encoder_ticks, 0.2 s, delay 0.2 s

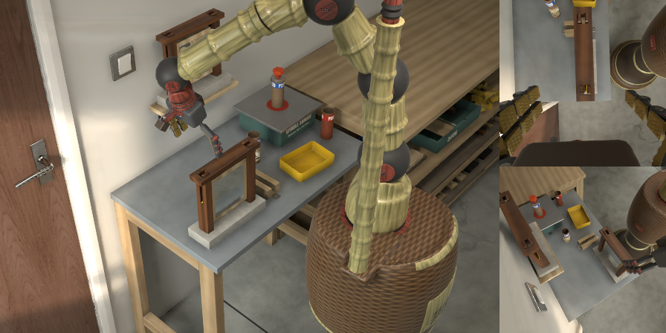R joints -28 7 19 102 -19 61 134, 495 160 358, 3 -32 -95, -100 8 -6, 132. Torso joints 264. Camera -521 1245 1485, 48 -61 -63, -79 -61 0
1726,2124,2264,3205,1828,2745,3572,132,264

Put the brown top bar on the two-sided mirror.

done
